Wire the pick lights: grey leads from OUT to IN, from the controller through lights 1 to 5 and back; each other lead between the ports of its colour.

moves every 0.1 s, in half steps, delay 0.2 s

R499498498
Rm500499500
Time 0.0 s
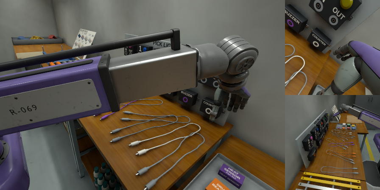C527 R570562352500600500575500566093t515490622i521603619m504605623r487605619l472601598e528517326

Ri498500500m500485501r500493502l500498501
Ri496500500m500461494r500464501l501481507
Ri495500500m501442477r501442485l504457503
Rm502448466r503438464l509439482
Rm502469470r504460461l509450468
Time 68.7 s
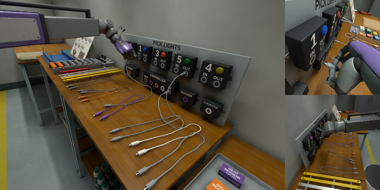C527 R489552468535589529564500423000t518537604i520558603m507532569r492529563l483531555e441509449

hold
hold
hold
R511502505500504500500i501489493m500501501l501500502
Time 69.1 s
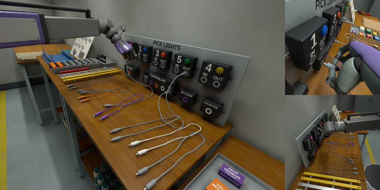C527 R489552468535589529564500423000t517537604i520558603m507532569r492528563l483531555e441509449

R519508511500506500500
R518508509
hold
hold
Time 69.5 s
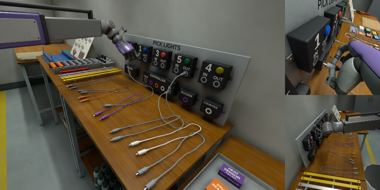C527 R492554469536589528562500421000t517537604i522558603m507533570r492528563l483531556e443510452

hold
hold
R504498499t504512493r499501499l500500501
R510498501
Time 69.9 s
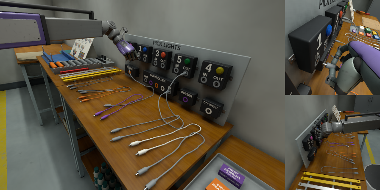C527 R492554469536589528562500421000t517537604i522558603m507533570r492528563l483531556e443511452

R512498504
R511498505
R508498504
R509498503
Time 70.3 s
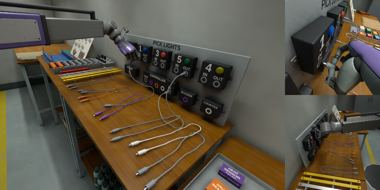C527 R494554470536589528562500421000t519537604i522558603m507533570r492529564l483531556e445511453

R509496503
R507496503
Rt503513491i500487491r500500499
R503498501t504516489i501485489
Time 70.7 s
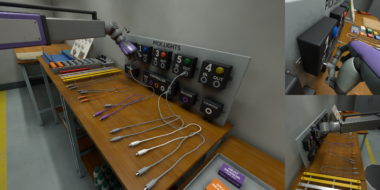C527 R495554471536589528562500421000t518537604i522558603m507533570r492529564l483531556e446511454

Rt504519487i502483487
Rt505521485i504482486
Rt505523483i505481485
Rt505525480i505479482
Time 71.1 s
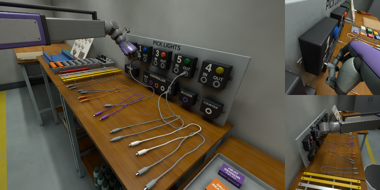C527 R495554472536589528562500422000t518537604i519558602m507533570r492529564l483531556e446511455

R503494501
R502490503i505479483
R504488507
R506488508
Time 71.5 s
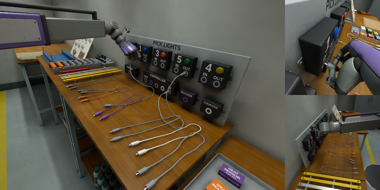C527 R495553472536589528562500421000t517537604i519557602m507533570r492529564l483531556e446510455

R508492509
R512496511
R515498512
R514498510
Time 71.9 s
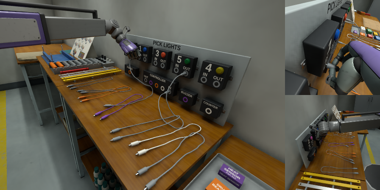C527 R496552473536589528562500421000t517537604i519557602m507533570r492529564l483531556e447509456

R513500508502500499500
Rt505525479i505479483
hold
hold
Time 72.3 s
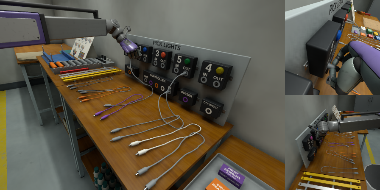C527 R496552474537589528561500421000t516538604i519557602m507533570r492529564l483531556e448509457

R504500502
R498498497
R497498495
R497496495
Rt505523480i505480484
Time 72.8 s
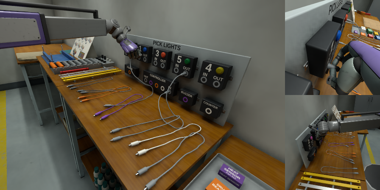C527 R496552474537589528562500421000t516538604i519557602m507533570r492529564l483531556e447509456

Rt504520484i504483488m500499499r500500498l501500499
Rt503516488i502487491m500499498r500499497l501500498
Rt503511491i502490494r500499498l501500499
Rm501500500r500500499l501500501
Rt502514489i501488492m500500501
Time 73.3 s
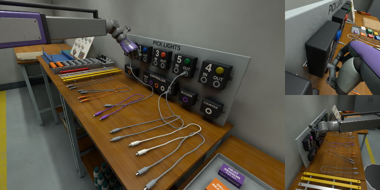C527 R496552473536589528562500421000t516538605i520557602m507532569r492528562l483531555e447509456

Rt503518486i502484489m500501501r500501500
R502498499t503519485i502483488l500500502
R502498499t503515489i502487491l500500501
R503498498t501506497i501495497
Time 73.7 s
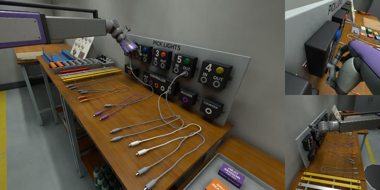C527 R496552474536589528562500421000t517537604i520557602m507532569r492529563l483531555e447509456

Rt500499500i501500500m500499500l500500499
Ri501501500
Rt501499499i501501500
Rt501499499r500499500
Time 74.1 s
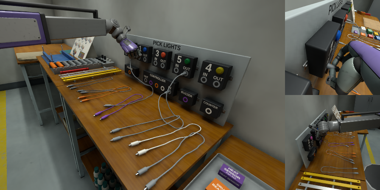C527 R496552474536589528562500421000t516536605i520559603m507532569r492529563l482531555e447509456

Rt501496501i500503501r500499501l501500501
Rt500493500i499506502m500501506r500500503l501500506
Rt501493500i499508502m500502509r499501506l501499507
Rt500497499i498504501m500503511r499503508l500500507
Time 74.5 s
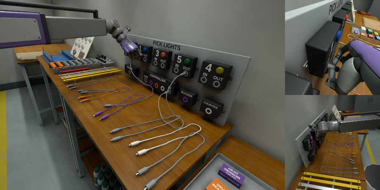C527 R497552474536589528562500421000t517534605i520561603m507532570r493528563l483531555e448509456

Rt501500499m499503509r499502509l499501509
Ri499499500m499503508
R498496497t500501500m499502506r500500505l500501505
R488490489m500501503r500501503l500501504
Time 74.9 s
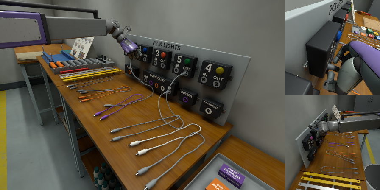C527 R497552474536589528562500421006t517529604i518566605m506535582r492531573l482531565e448509456

R475482478501498502500m500501502
R466476467499486503500
R462476458499472503500
R461482449499456506500l500501501
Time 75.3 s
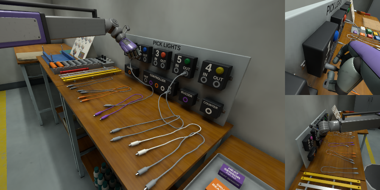C527 R494550471535589529563500422006t517530604i518566605m506536586r492531578l482532569e444507452

R462492444499446506500
R465502441497440507500
R470508441497438507500
R478516442496438508500
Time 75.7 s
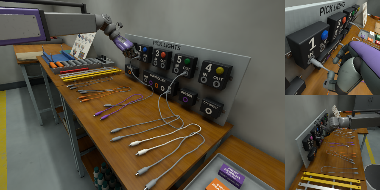C527 R486548463523590536583502444006t517530604i518566605m506536586r492532578l481533570e438505431

R484520444496438505500
R489524447496436505500
R491526448494436506500
R495528450493436504500
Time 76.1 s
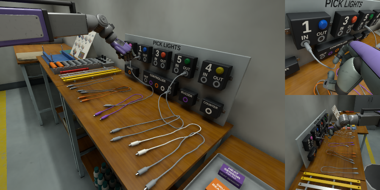C527 R481551452503592539598504482006t517530604i518566605m506536586r492532578l481533570e439507410

R496528452493436504500
R496528452494436502500
R496528452494436502500
R495530453493438500500
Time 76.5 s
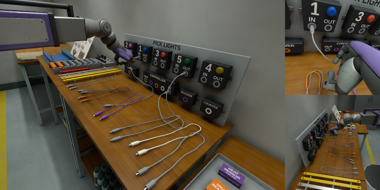C527 R479557443485593533597507524006t517530604i518566605m506536586r492532578l481533570e446510395

R496528455491438501500
R494528456493436500500
R493528454493434500500
R492530452492436498500
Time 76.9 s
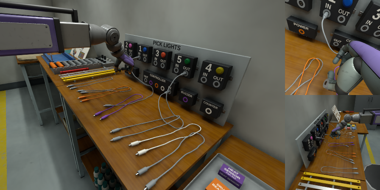C527 R478563434474595519579510561006t517530604i518566605m506536586r492532578l481533570e455514386

R492530452492436498500
R492530452493436497500
R492532452495436496500
R491534451494436494500
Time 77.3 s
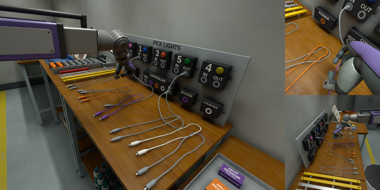C527 R476569425470595502547513587006t517530604i518566605m506536586r492532578l481533570e463518381

R490534449494438494500
R490532449495442496500
R490532449495448496500
R491528455497456495500
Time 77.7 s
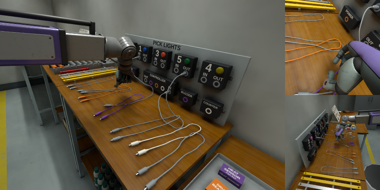C527 R474576415476596488508515599006t517530604i518566605m506536586r492532578l481533570e469522378

R492524460498464497500
R493522464499478498500
R495520467
R497512478
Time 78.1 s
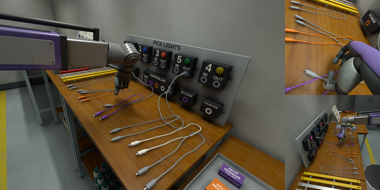C527 R473581407483597480481516597006t517530604i518566605m506536586r492532578l481533570e470526375

hold
R499498498
hold
hold
